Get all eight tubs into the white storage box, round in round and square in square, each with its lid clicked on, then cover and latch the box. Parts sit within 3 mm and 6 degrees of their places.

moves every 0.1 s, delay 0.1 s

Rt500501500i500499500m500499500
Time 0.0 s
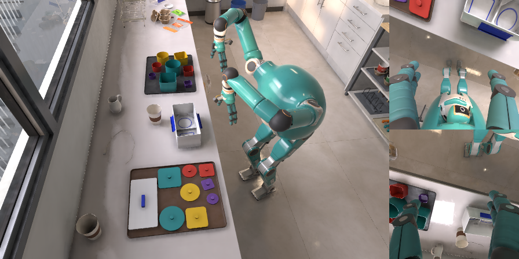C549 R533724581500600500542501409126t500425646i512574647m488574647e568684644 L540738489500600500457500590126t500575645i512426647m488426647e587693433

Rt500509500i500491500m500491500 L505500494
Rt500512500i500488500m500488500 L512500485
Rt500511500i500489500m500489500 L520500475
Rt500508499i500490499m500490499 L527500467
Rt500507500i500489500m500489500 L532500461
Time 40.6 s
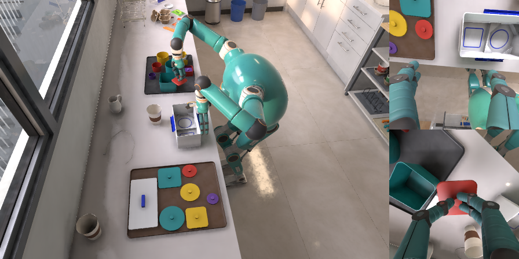C549 R475756596500600500566500425005t500492644i512513646m488516646e497702671 L505738481501600500489500599126t500575645i512426647m488426647e555705438

B490480448
B492482455
B493485462
B495489470
B496492478
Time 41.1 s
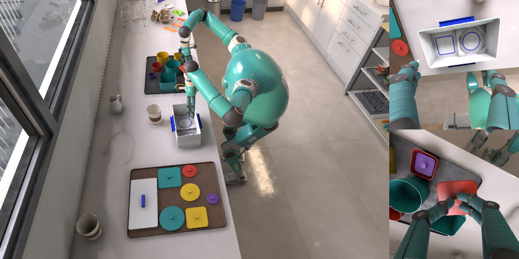C549 R485756625500600500551500414005t500492644i512513646m488516646e518702694 L494738507500600500506500600126t500575645i512426647m488426647e538705454

B498495487
hold
hold
hold
hold
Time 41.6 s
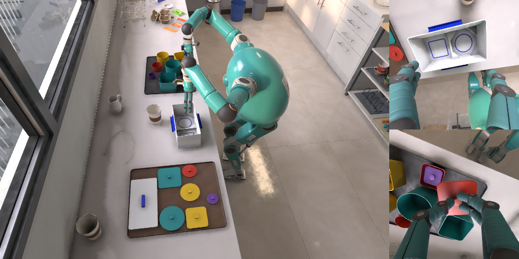C549 R487756630500600500549500413005t500492644i512513646m488516646e521702696 L492738511500600500509500600126t500575645i512426647m488426647e535705456

hold
hold
hold
R499500501500501500500
R495500509500505500500
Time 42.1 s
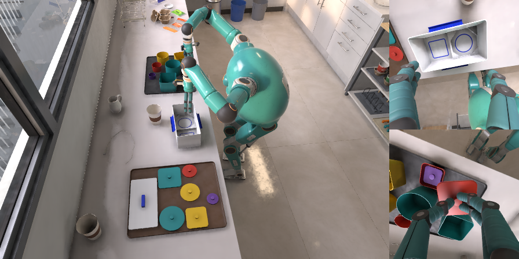C549 R487756630500600500548500412005t500492644i512513646m488516646e521702697 L492738511500600500509500600126t500575645i512426647m488426647e535705456

R490500517500510500500
R487501524500513500500
R484501527500516500500
R483501528500517500500
R485503526500516500500
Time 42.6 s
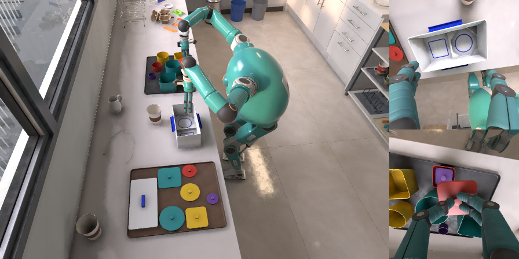C549 R481757641500600500527500404005t500492644i512513646m488516646e524703701 L492738511500600500509500600126t500575645i512426647m488426647e535705456

R489511520500511500500
R493518513500507500500
R496517506
R499513501e500500500
R500508499e500500500
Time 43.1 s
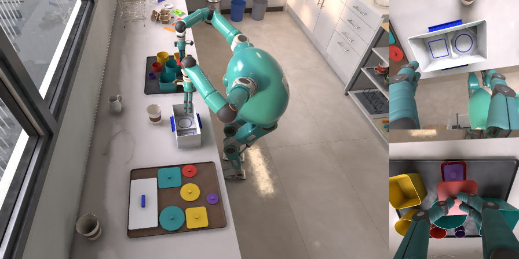C549 R476763649501600500512500401005t500492644i512513646m488516646e527707704 L492738511500600500509500600126t500575645i512426647m488426647e535705456

R500504500t500513494i500488495e500500500
hold
hold
hold
hold
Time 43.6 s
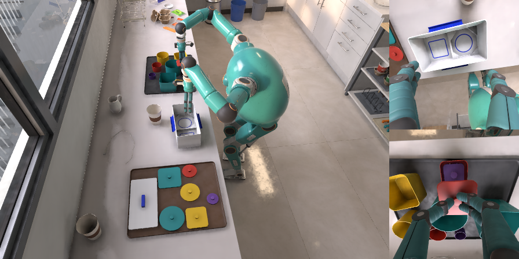C549 R476765649500600500513500401005t500492645i512513646m488516645e527706704 L492738511500600500509500600126t500575645i512426647m488426647e536705456

R510501502
R520503504
R523505505
R521508505
R514514503
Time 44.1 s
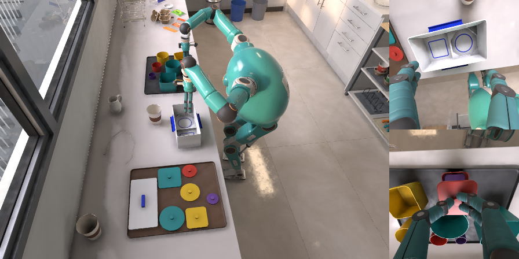C549 R484767651500600500513500401005t500492645i512512646m488516645e531707708 L493738511500600500509500600126t500575645i512426647m488426647e536705456

R506518501
R501519501
R499517500
R500512500
R500508500
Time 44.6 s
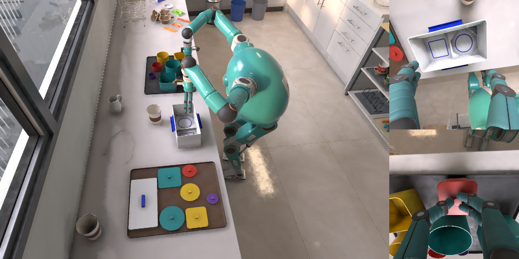C549 R487776651500600500513500401005t500492645i512512646m488516645e533710710 L492738511500600500509500600126t500575645i512426647m488426647e536705456

hold
R500501500
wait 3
R500501499
R500503499
R501504500
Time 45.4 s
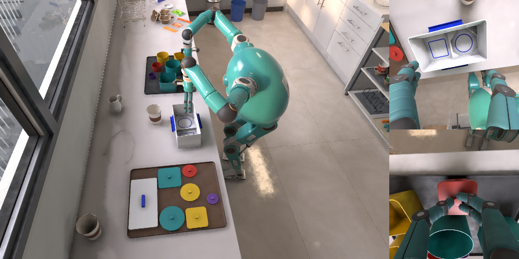C549 R487777651500600500513500401005t500492645i512512646m488516645e532711710 L492738511500600500509500600126t500575645i512426647m488426647e536705456

R501506500
R500507500
R500507500
R500508500
R500508500
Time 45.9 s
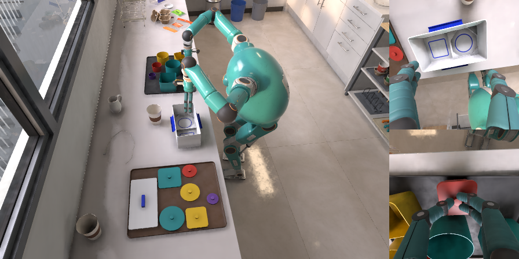C549 R487779651500600500513500401005t500492645i512512646m488516645e532712710 L493738511500600500509500600126t500575645i512426647m488426647e536705456

R500508500
R500509500t500516492m500488496
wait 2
R500497500
R500483500e503491499
R500464500e506483498
R501453500
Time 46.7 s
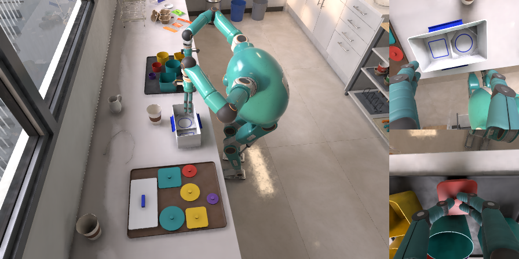C549 R487775651500600500513500401005t500492644i512513646m488517646e533708709 L492738511500600500509500600126t500575645i512426647m488426647e535705456

R499448502
R494448506
R484459518500497500500
R474473530500493500500
R468488539500492500500
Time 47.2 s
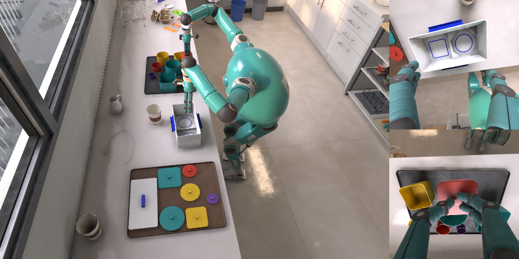C549 R483751655500600499514499401005t500492644i512513646m488517646e535703708 L493738511500600500509500600126t500575645i512426647m488426647e535705456

R465500542501492500500e496503499
R463504543501492501500
R464506541500492501500
R470512535501493501500
R477517526501495501500
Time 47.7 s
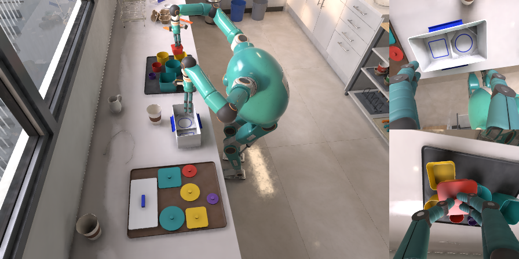C549 R465749677501600499529499404005t500492644i512513646m488517646e532705707 L492738511500600500509500600126t500575645i512426647m488426647e536705456

R487519514
R495518505
R500512500
R500506500
R500502500
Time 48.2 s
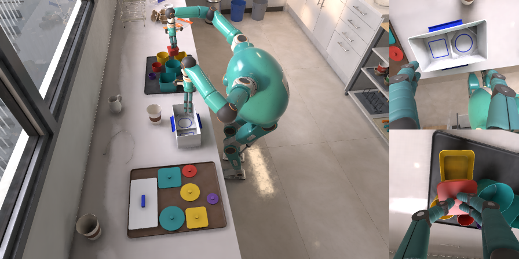C549 R459758684500600500534500406005t500492644i512513646m488517646e529709707 L492738511500600500509500600126t500575645i512426647m488426647e536705456

hold
hold
hold
R511501503500501500500
R523503506500502500500
R531507509500503500500
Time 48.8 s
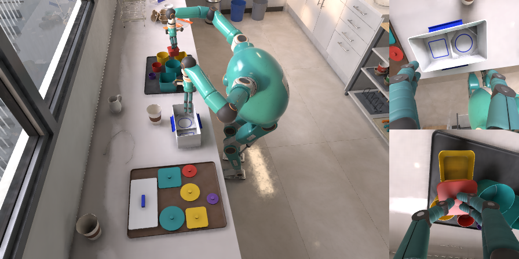C549 R460759685500600500533500406005t500492644i512513646m488517646e531709708 L492738511500600500509500600126t500575645i512426647m488426647e536705456

R532513509500503500500e529498515
R520523505
R506532501
R500534500
R500530500
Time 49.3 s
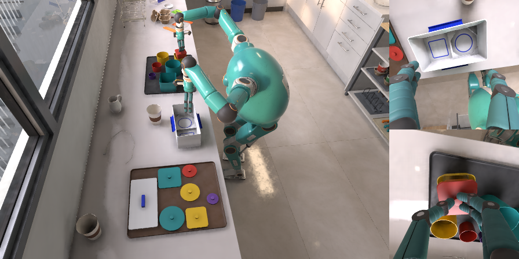C549 R472771688500600500530500405005t500492644i512513646m488517646e542712715 L493738511500600500509500600126t500575645i512426647m488426647e535705456

R500521500
R500513500
R500507500
R500504500
R500503500
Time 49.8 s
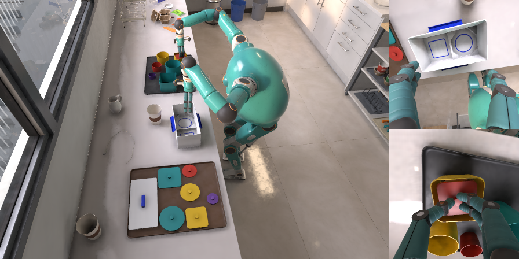C549 R472779688500600500530500405005t500493644i512513646m488517646e542714716 L492738511500600500509500600126t500575645i512426647m488426647e535705456

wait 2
R500502500t500508496i500494498m500493498
R500500500t500499500i500499500m500499500
Rt500498500i500501500m500502500
R500500500t500498500i500503500m500503500
R500499500t500497500i500504500m500504500
R501498499t500489500i500507500m500507500
R501495497t500488500i500508500m500508500
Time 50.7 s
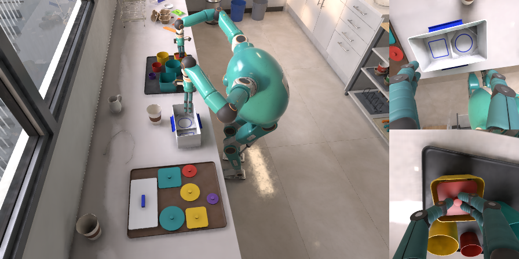C549 R472779688500600500530500405011t500489644i512516646m488520646e541714716 L492738511500600500509500600126t500575645i512426647m488426647e535705456

R501492497t500491501i500504501m500504501
R501487498m500499501
R500480499m500495501
R500472500i500499500m500495500
R500468500
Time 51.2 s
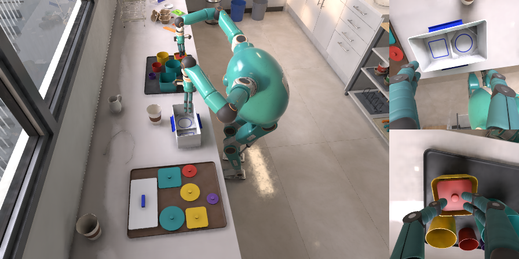C549 R473773687500600500530500405028t500478645i512522647m488524647e542712715 L492738511500600500509500600126t500575645i512426647m488426647e535705456

R500469500e500490497
R500474500e498490496
R500485500
hold
hold
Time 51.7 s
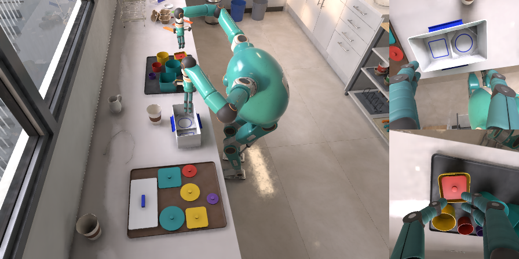C549 R473758687500600500530500404026t500478646i512521647m488521647e542708714 L492738511500600500509500600126t500575645i512426647m488426647e535705456

hold
B500501502
B501503508
B503506516
B504509524
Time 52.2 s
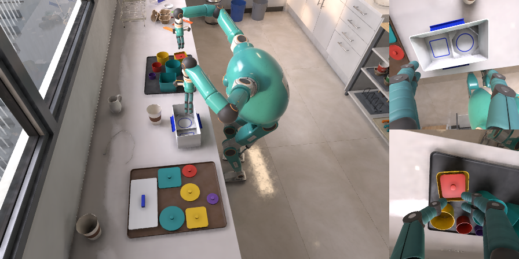C549 R471758685500600500531500405026t500478646i512521647m488521647e540708713 L493738509500600500508500600126t500575645i512426647m488426647e536705455

B505512532
B506515540
B507518547
B508521553
B509523559
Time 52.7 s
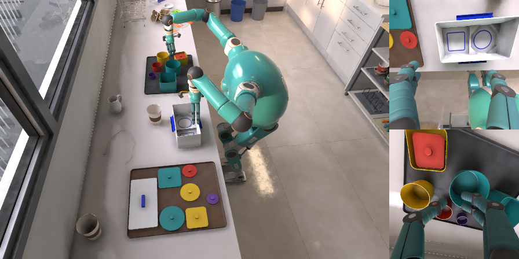C549 R453758658500600500545500411026t500478646i512521647m488521647e520708698 L502738488500600500493500600126t500575645i512426647m488426647e550705442

B509525565
B510527570
B511529574
B511530577
B511531579
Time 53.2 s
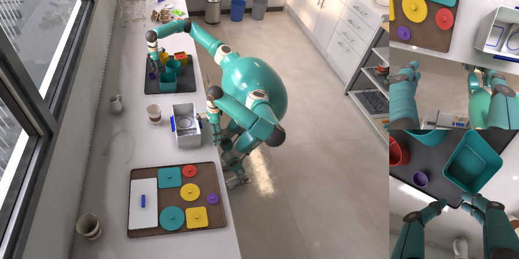C549 R431759599500600500569500427026t500478646i512521647m488521647e482708654 L526738450500600500465500594126t500575645i512426647m488426647e590705419

B511532581
B511532582
B511531581
B511531580
B511531579
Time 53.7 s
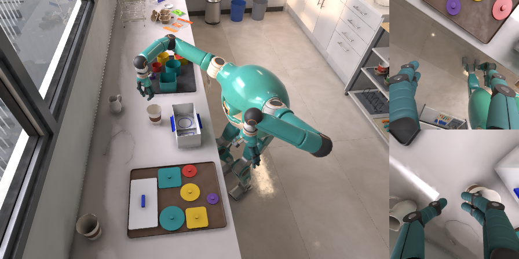C549 R427758539500600500586500449026t500478646i512521647m488521647e462708611 L560738422500600500440500580126t500575645i512426647m488426647e625705410

B510530576
B510528572
B510526568
B509524564
B508522558
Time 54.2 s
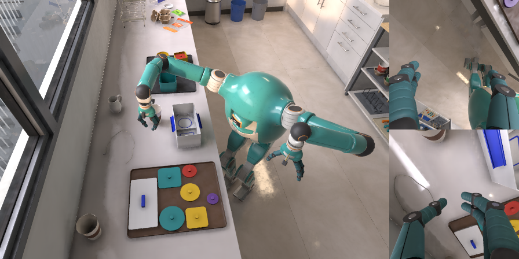C549 R440758480500600500597500475026t500478646i512521647m488521647e454708558 L600738404500600500420500560126t500575645i512426647m488426647e666705411

B507520551
B507517544
B506514537
B505511530
B503508522
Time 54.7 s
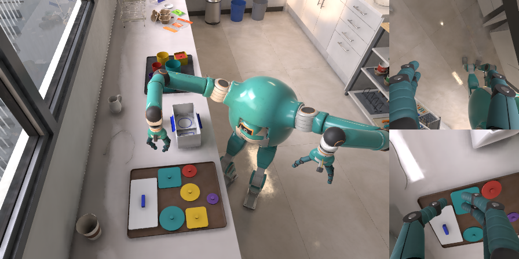C549 R457758444500600500600500493026t500478646i512521647m488521647e457708518 L628738399500600500411500545126t500575645i512426647m488426647e695705420

B502505513
hold
hold
hold
hold
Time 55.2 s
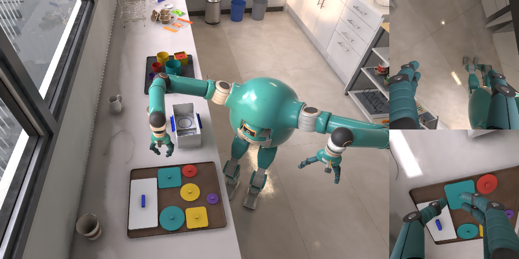C549 R460758440500600500600500495026t500478646i512521647m488521647e458708514 L632738399500600500410500543126t500575645i512426647m488426647e698705421

hold
R509502492
R518505484
R526507476
R532509471500501500500
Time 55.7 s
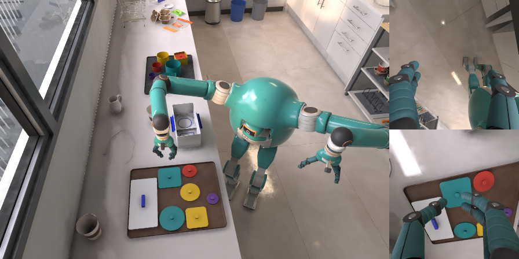C549 R465760436500600500600500495026t500478646i512521647m488521647e458708511 L632738399500600500410500543126t500575645i512426647m488426647e698705421

R536510467
R539510465500501500500e512499460
R540510464
R540510464
R539510464500501500500
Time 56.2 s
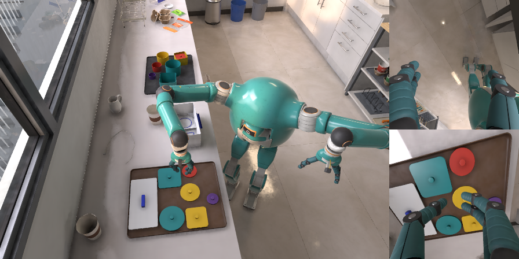C549 R486765417500600500600500494026t500478646i512521647m488521647e464709491 L632738399500600500410500543126t500575645i512426647m488426647e698705421

R539510464
R539511464e526504461
R539511465e529504462
R540510465499501500500e531504464
R538512466
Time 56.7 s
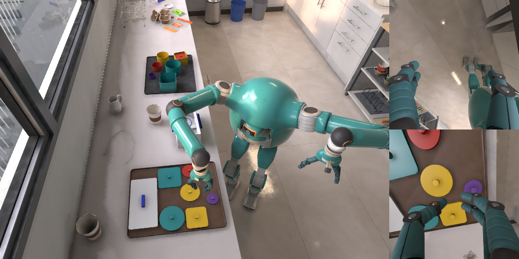C549 R510772395500600500600500493026t500478646i512521647m488521647e481713464 L632738399500600500410500543126t500575645i512426647m488426647e698705421

R531516472
R522521480
R511520490
R503517497
R499511500
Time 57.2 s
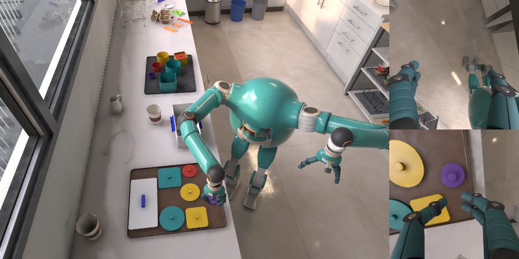C549 R520781386499600500600501492026t500478646i512521647m488521647e491718455 L632738399500600500410500543126t500575645i512426647m488426647e698705421

R500506500
hold
hold
hold
R500502510
R500504519e485495512
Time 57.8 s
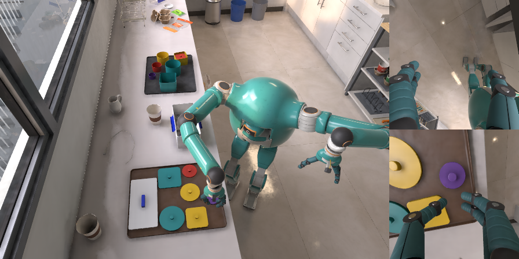C549 R520783386500600500600500492026t500478646i512521647m488521647e491720455 L632738399500600500410500543126t500575645i512426647m488426647e698705421

R499506524500500499500
R500508524
R500511516
R500512506
R500511500
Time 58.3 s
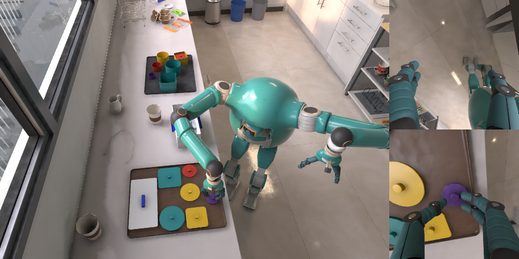C549 R520787397500600499600500492026t500478646i512521647m488521647e483719461 L632738399500600500410500543126t500575645i512426647m488426647e698705421

R501508499
R500506500
R500505500
hold
hold
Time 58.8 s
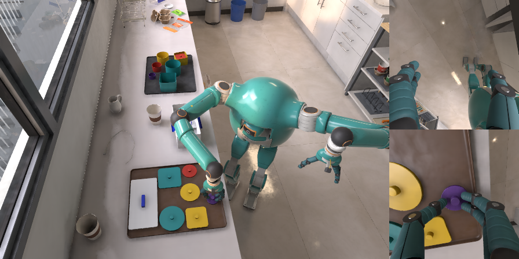C549 R520790397500600499600500492026t500478645i512521647m488521647e483721461 L632738399500600500410500543126t500575645i512426647m488426647e698705421

R500504500t500504500i500495500m500495500
R500503500
Rt500505500i500495500m500494500
Rt500505500i500495500m500494500
Rt500505500i500495500m500494500
Rt500505500i500495500m500494500
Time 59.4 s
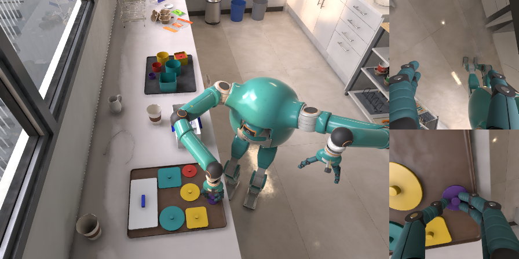C549 R520790397500600499600500492017t500481646i512515647m488515647e483721461 L632738399500600500410500543126t500575645i512426647m488426647e698705421

Rt500506500i500499500m500499500
R500503501t500506500
Rt500506500
Rt500506499
Rt500504498i500495498m500495498
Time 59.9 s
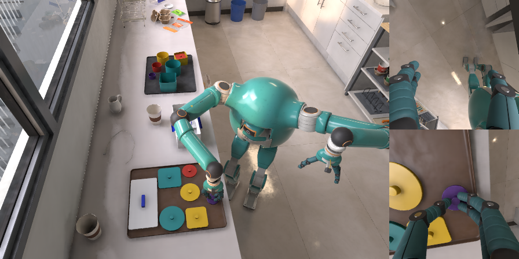C549 R520789397500600499600500492010t500487646i512515647m488515647e483721461 L632738399500600500410500543126t500575645i512426647m488426647e698705421

Rt500509495i500489496m500489496
Rt500515492i500484493m500484493
Rt500517492i500485494m500484494
Rm500485494
hold
R500500500
R500491500
R500478500
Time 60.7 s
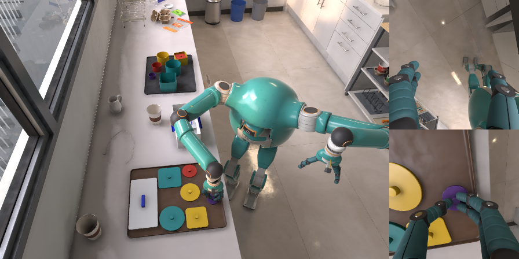C549 R520789397500600500600500492006t500489645i512512646m488512646e483721461 L632738399500600500410500543126t500575645i512426647m488426647e698705421

R500465500e501481504
R500456500e504476502
R499451500501500500500e505475504
R500452500
R500457500
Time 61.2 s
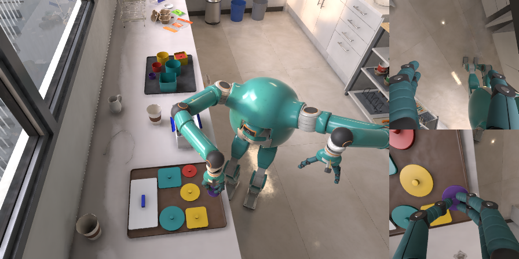C549 R520765397501600500600499492006t500489645i512512646m488512646e485709463 L632738399500600500410500543126t500575645i512426647m488426647e698705421

R500467501
R500482500
hold
R500500500
R500500500
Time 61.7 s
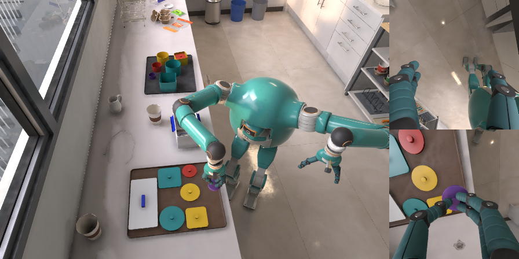C549 R520756397501600500600499492006t500489645i512512646m488512646e486705463 L632738399500600500410500543126t500575645i512426647m488426647e698705421

hold
B500498496
B499495488
B499492479
B499489471
B498486463
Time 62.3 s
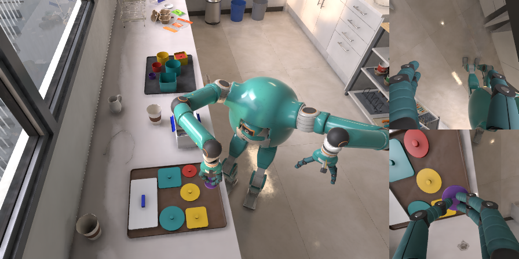C549 R515756401500600500599500489006t500489645i512512646m488512646e483705468 L627738399500600500411500546126t500575645i512426647m488426647e694705418

B497483456
B497481449
B497478442
B497476436
B496474432
